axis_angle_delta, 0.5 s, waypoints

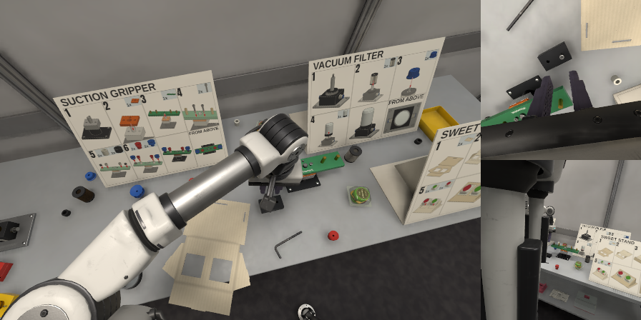R 574 -186 137, 0 0 -100, 63 78 0, 25. Base. Camera 445 -16 655, 41 -27 -87, -60 -80 -4

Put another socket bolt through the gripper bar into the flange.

position: -0.1 0.7 -5.4; rotation: 0.00 0.00 1.00 14.2
base: 0.0 0.0 0.0
